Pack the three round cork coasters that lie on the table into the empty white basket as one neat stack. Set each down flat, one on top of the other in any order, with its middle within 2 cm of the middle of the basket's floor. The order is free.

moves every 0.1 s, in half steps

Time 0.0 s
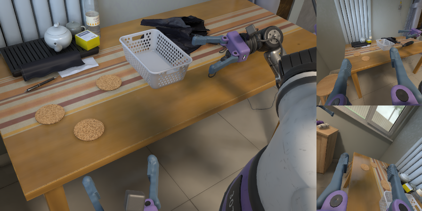C542 R535616433407507465464478591100e629666411 L488609328476507597594478525100e532672242

hold
R489504509499502498500
R469510524498506496500
R447516540498510494500
R431522553495514489500
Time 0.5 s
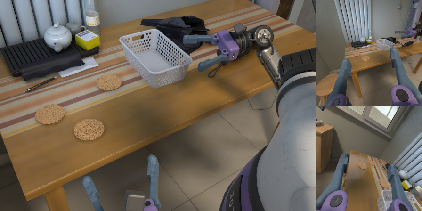C542 R526618439405510470468480593100e627665416 L488609328476507597594478525100e532672242

R421526560495518487500
R418530563496522484500
R416532564494526481500
R417532566492528482500
R417532566492530482500
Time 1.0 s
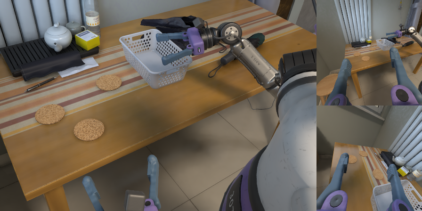C542 R506626455403522487484489598100e619659435 L488609328476507597594478525100e532672242

R418536563493530479500
R420538562492530477500
R420538562491532478500
R422542562491532480500e424482541
R421548560491530480500e417486531
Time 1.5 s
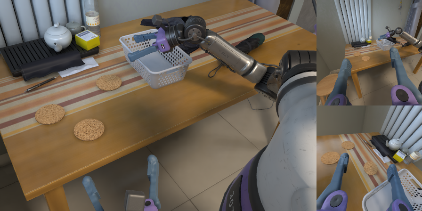C542 R481638474410543512513498599100e602652450 L488609328476507597594478525100e532672242

R424552556491530480500e414488523
R427558553493530479500e411494512
R435570545494526481500
R443582535493524483500
R462590518494522485500
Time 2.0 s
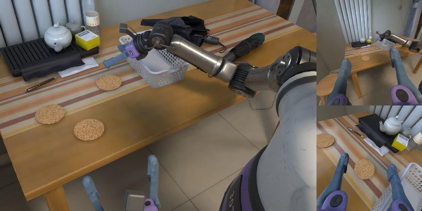C542 R464657486425559529537500593100e580651452 L488609328476507597594478525100e532672242

R484590498495518489500
R503576488496514491500
R511556485498510494500
R510532487498504496500
hold
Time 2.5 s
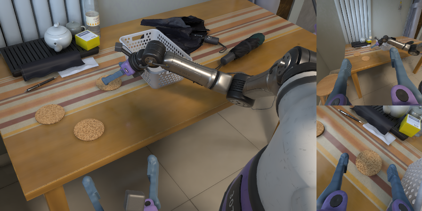C542 R464672483432564534545500589100e577657446 L488609328476507597594478525100e532672242

R502504499
hold
hold
R498508505
R496522510498502496500
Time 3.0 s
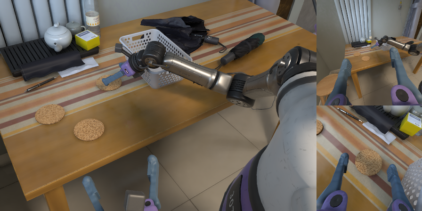C542 R464674484432565534545500589100e578657446 L488609328476507597594478525100e532672242

R492534512498502494500
R490540513497500493500
R489538511498500494500
R491532508498500496500
R488522507498500496500
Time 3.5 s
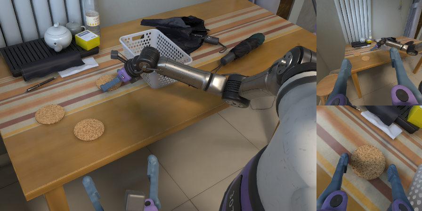C542 R462683487436569533545500589100e573657445 L488609328476507597594478525100e532672242

R484514509
R484510509
R484506509
R489506505
R493506503
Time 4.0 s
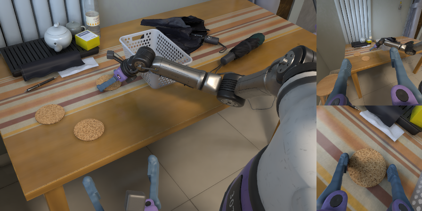C542 R458685489436570533545500589100e569656445 L488609328476507597594478525100e532672242

R494506502500500500485
hold
hold
hold
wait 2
R500492500
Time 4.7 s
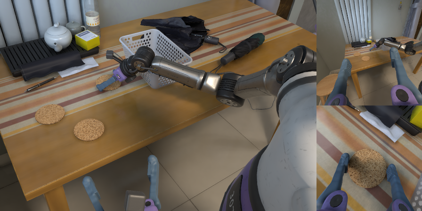C542 R458685489436570532545500589097e568656445 L488609328476507597594478525100e532672242

R501474502
R502446504501502502500
R503426503500504500500e494488511
R509412507500506500500e491482515
R515404509500508500500e493476520
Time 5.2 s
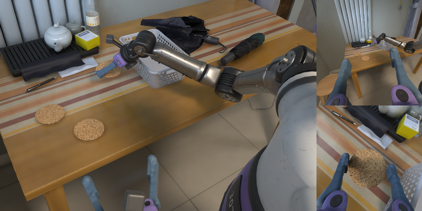C542 R459667490437569535548500587097e567653448 L488609328476507597594478525100e532672242

R526402515500508500500e499472524
R535406522500508500500e505472526
R550420531500508500500
R563436541500510500500
R575462548500510500500
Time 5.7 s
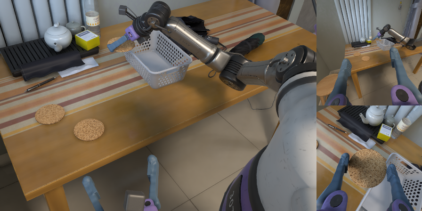C542 R473645498440569540556500583097e572646455 L488609328476507597594478525100e532672242

R583486552499510498500
R586510553499510498500e565506505
R583526552500508500500e562514493
R576534546500508500500e558518488
R566536542
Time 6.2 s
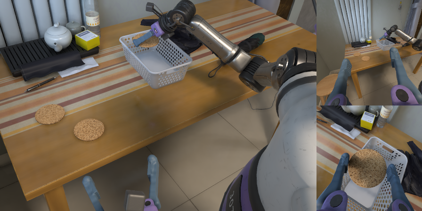C542 R495649512443569544562501579097e589647456 L488609328476507597594478525100e532672242

R550534531501504497500
R535526522502504499500
R518514512
hold
hold
hold
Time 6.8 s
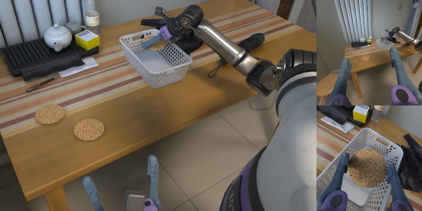C542 R501654516444569546563500577097e595650454 L488609328476507597594478525100e532672242

hold
hold
R501524497
R503552497497500499500
R504578498
R502588499500498500500
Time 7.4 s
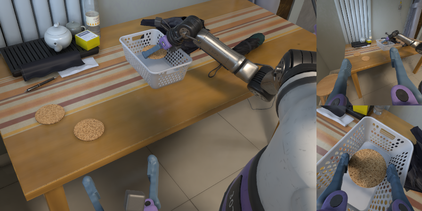C542 R502667515444570545563500578097e596653451 L488609328476507597594478525100e532672242

R500588500
R500574500
R502554499
R502536499
R500522500
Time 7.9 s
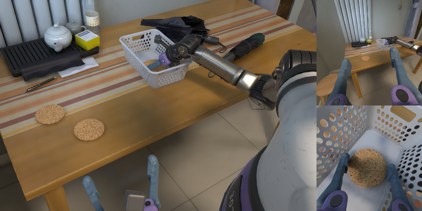C542 R502683515444570545563500578097e598658446 L488609328476507597594478525100e532672242

R499514498
R499506498e495506493
R500502500500500500510
hold
R500502500
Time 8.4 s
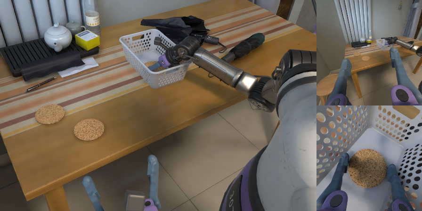C542 R502684515444570545563500578100e597659444 L488609328476507597594478525100e532672242

hold
hold
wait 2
R500484500
R500464500
R498438501
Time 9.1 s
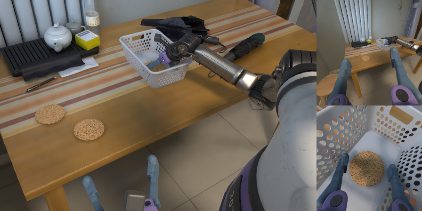C542 R502679515444570545563500578100e597658446 L488609328476507597594478525100e532672242

R498420501
R498406501501498502500
R497400497501494502500
R480406483502490504500
R459424465505486507500e477484517
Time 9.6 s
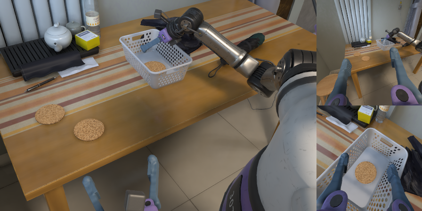C542 R499654513440568543558500581100e596650453 L488609328476507597594478525100e532672242

R440456447506484508500
R427482436504482509500
R420500430504478509500
R421508427504478509500
R421514427504476509500
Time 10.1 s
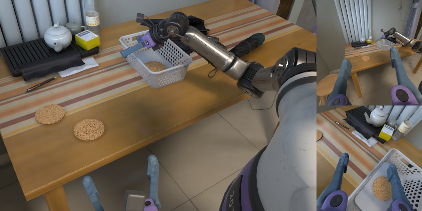C542 R478651494428561533542500591100e588651453 L488609328476507597594478525100e532672242

R422516429503476507500
R422518429502476506500e456514484
R424518428501474506500e453514481
R424522428500474504500
R424524428501474502500
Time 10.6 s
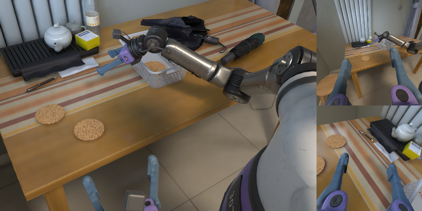C542 R459656477420557518522501598100e575654449 L488609328476507597594478525100e532672242

R426524429500474500500
R426528429498476496500
R427530431498478496500
R429532430500478496500
R430536432500478496500
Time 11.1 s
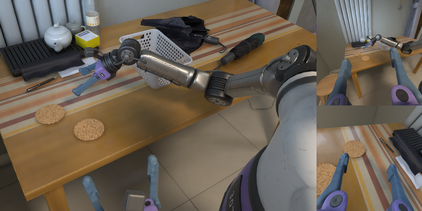C542 R436664455420560498497500600100e558654443 L488609328476507597594478525100e532672242

R431540434499480494500e432494462
R435544439500484496500
R444542446500488496500
R459536459501492497500
R471528473499494498500
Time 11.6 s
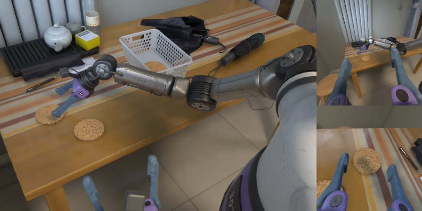C542 R421675441423563488485500599100e542651434 L488609328476507597594478525100e532672242

R486516487
R497504497500500500500
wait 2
R500500500
hold
R496508502501500497500
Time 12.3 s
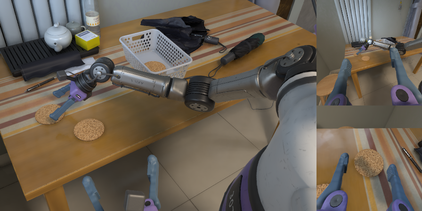C542 R420676440423563487484501599100e540651432 L488609328476507597594478525100e532672242

R490524507501500493500
R485532506502500490500
R486530502503500492500
R487524499502500495500
R484518498
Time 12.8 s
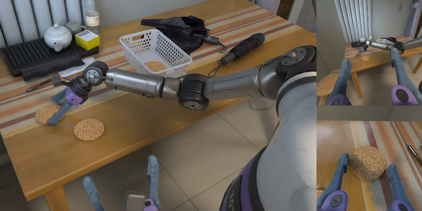C542 R417683441427568488484500599100e534647430 L488609328476507597594478525100e532672242

R480510498
R481506497
R488504497
R492504497
hold
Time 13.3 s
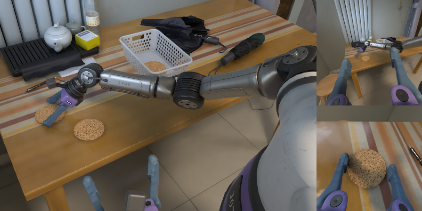C542 R413685440428568488484500599100e530644428 L488609328476507597594478525100e532672242

R497504499
R500504500500500500485
hold
hold
hold
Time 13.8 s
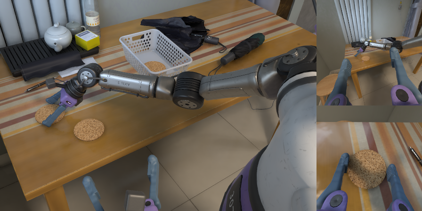C542 R412685440428568488484500599097e530644428 L488609328476507597594478525100e532672242

hold
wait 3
R501490502
R504474505500502500500
R515454515500506500500
R530442524500508500500
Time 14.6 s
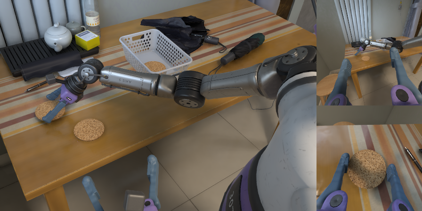C542 R414679442428568490486500599097e532645430 L488609328476507597594478525100e532672242

R544438538500510500500e541514535
R558444549500514500500e548516536
R566450559500518500500e556516539
R570458562500520500500
R572466563500520500500
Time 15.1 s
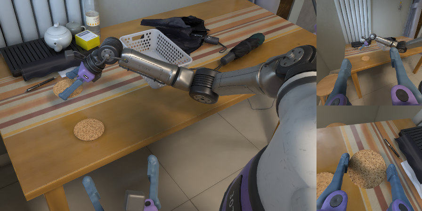C542 R430664455427568501501499600097e546649440 L488610328476507597594478525100e532672242

R573468564500522500500
R574472566499522498500
R576476566499524498500
R576480566500524500500
R577484567500524500500e559504521
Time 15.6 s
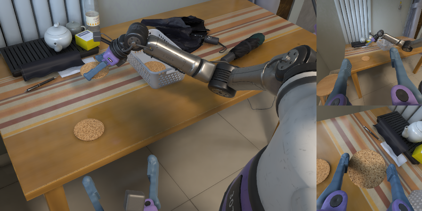C542 R451657473429568517522500598097e563649450 L488609328476507597594478525100e532672242

R577486567500524500500
R577488567500526500500
R577490567500524500500
R578492567499524498500
R578494567499522498500e553496508
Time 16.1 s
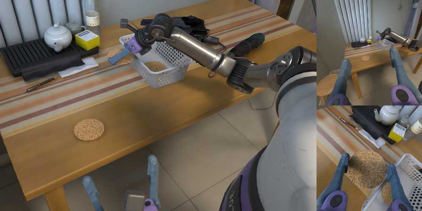C542 R472654491434568532544500590097e580648455 L488609328476507597594478525100e532672242

R578496565500522500500e549500503
R578498567500520500500e551498502
R576500566502518499500e546498502
R572502561502516499500
R565504555499512498500
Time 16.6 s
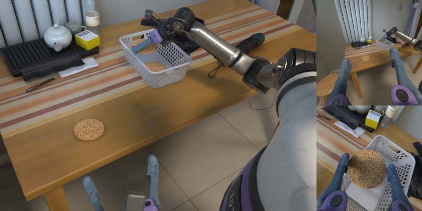C542 R493653509441568543559500581097e593648455 L488610328476507597594478525100e532672242

R551504543499510498500
R535502531
R517502514
R506502504500502500500
hold
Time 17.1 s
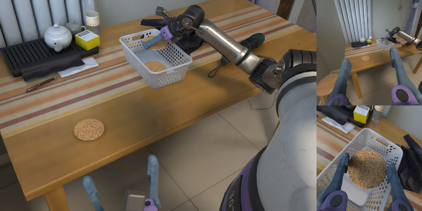C542 R502654516443568546563500578097e598648455 L488609328476507597594478525100e532672242

hold
R498522501
R498548501
R498572501
R498584501
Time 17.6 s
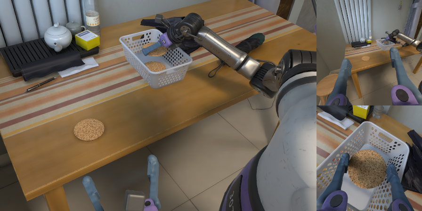C542 R502661516443568546563500578097e598651452 L488609328476507597594478525100e532672242

R500584500
R500572500502498499500
R500550500
R500534500500500500500
R500520500
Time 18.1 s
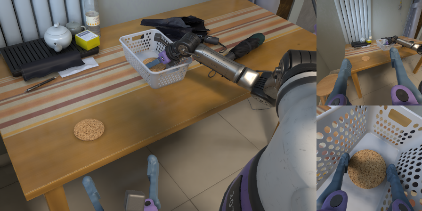C542 R501680516443568546562499578097e599656447 L488609328476507597594478525100e532672242

R500514500
R500508500
R500504500500500500510
hold
hold
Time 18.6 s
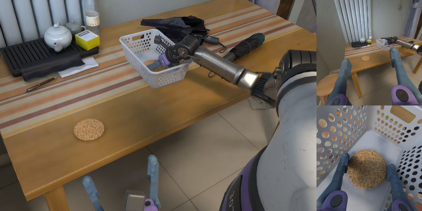C542 R501682516443568546563499578100e599656447 L488609328476507597594478525100e532672242

hold
hold
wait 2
R500482500
R500462500e498496505
R500440500
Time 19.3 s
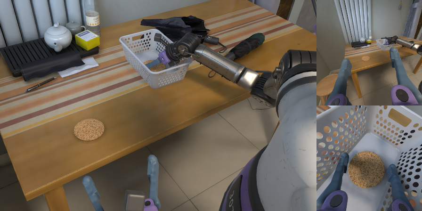C542 R501680516443568546563499578100e599656447 L488609328476507597594478525100e532672242

R499420498
R499404498501496502500
R497400493502492504500
R483414470504488505500
R470434445505484507500
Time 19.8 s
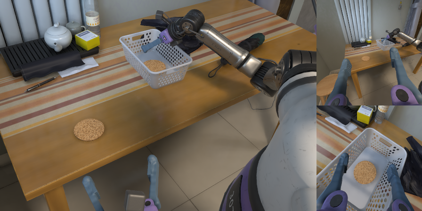C542 R501656514440566545559500580100e599649454 L488609328476507597594478525100e532672242

R461464423506480508500
R453488409504476509500
R450506404504474509500
R450512404505474511500
R453518405502472510500
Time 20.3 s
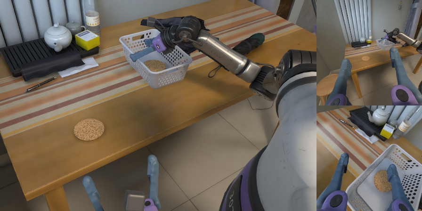C542 R487651489425558532539499592100e598653450 L488609328476507597594478525100e532672242

R454520407501472506500e490520481
R454522407502472504500e484518483
R453524405502470504500
R454526407500470500500
R456530406499472498500
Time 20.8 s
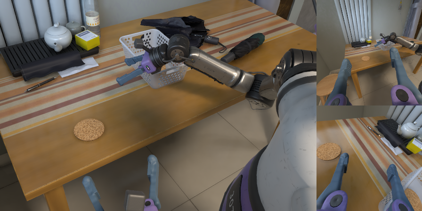C542 R474657463418555511513499599100e593657447 L488609328476507597594478525100e532672242

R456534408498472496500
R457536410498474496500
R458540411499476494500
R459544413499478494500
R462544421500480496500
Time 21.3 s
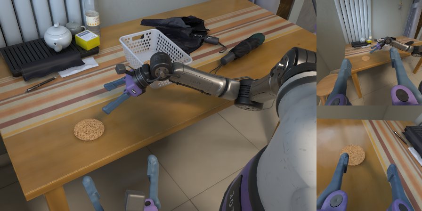C542 R462668438420559492490500599100e582660443 L488609328476507597594478525100e532672242

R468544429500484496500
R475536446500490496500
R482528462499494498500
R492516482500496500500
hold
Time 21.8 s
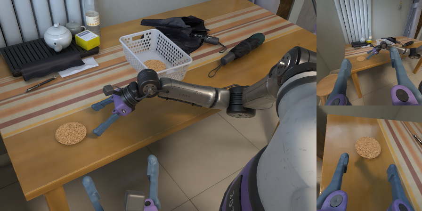C542 R456676424423561485480500598100e576663439 L488609328476507597594478525100e532672242

hold
hold
hold
R482500494499500498500
R465502489500500496500
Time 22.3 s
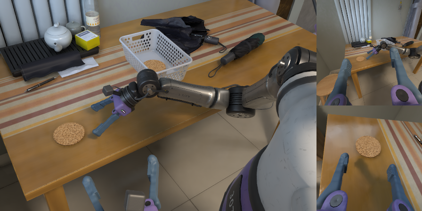C542 R456677424423562485480500598100e574663438 L488609328476507597594478525100e532672242

R448506485502500495500
R440510482501502493500
R443514483499502494500
R452520484500500496500
R467524490501500497500
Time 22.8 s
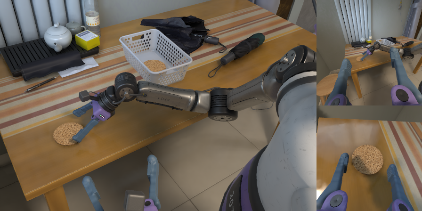C542 R440680420427566485481500598100e558662433 L488609328476507597594478525100e532672242

R478524494501500497500
R481520495
R481514495
R483508496
R486504497
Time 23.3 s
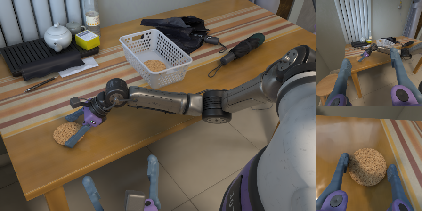C542 R435685418427567486481500598100e553661430 L488609328476507597594478525100e532672242

R488504498
hold
hold
R497504499500500500490
R497504499500500500490
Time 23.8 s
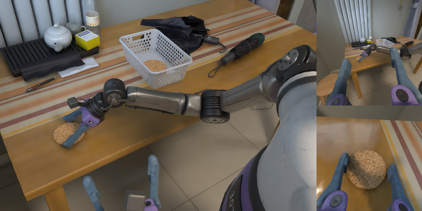C542 R433685418427567486481500598100e552661429 L488609328476507597594478525100e532672242

R497504499500500500490
R500504500500500500490
R500504500500500500490
R500504500500500500490
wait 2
R501490502e498502496
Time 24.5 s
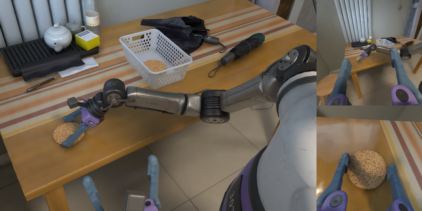C542 R433684418427567486481500598096e552661429 L488609328476507597594478525100e532672242

R502474506
R512454517500504500500
R523440534500510500500
R535438552500514500500
R545444564500514500500
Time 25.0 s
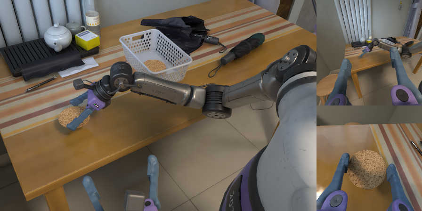C542 R439671427426567492489500599096e555660434 L488609328476507597594478525100e532672242

R551452574500518500500
R553458578499520498500e539494531
R553464579499522498500
R555468583500522500500
R556474585500524500500
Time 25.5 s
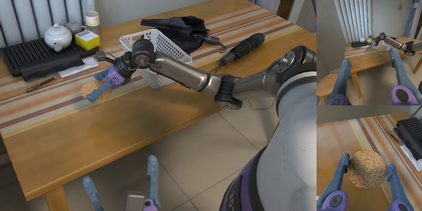C542 R454660449426567506508501600096e566657443 L488609328476507597594478525100e532672242

R558478584500526500500
R558482584502526499500e543494519
R558482584502526499500e541494515
R558486584500526500500e541492515
R558488586500526500500e541490515
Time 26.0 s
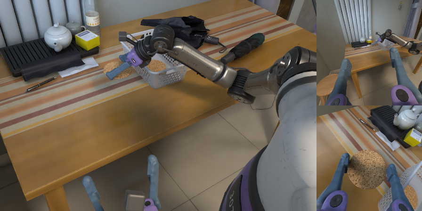C542 R471655472430567524532501595096e579655449 L488609328476507597594478525100e532672242

R560490585500524500500e538492512
R560492585501524497500
R560494585501524497500
R560496585500524500500
R560498585500522500500
